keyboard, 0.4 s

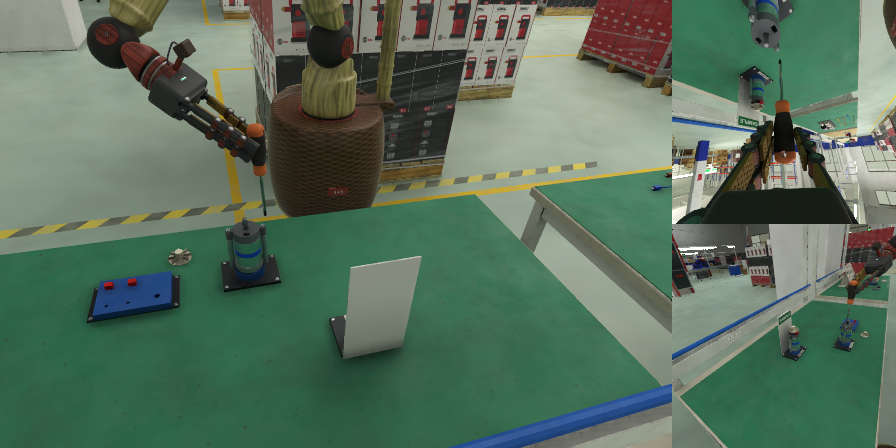R -144 353 713, 82 54 -19, 26 -5 96, 32. Base. Camera 677, 3 60 80, 100 -4 0

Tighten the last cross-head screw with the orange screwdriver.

> d1 w1 x12
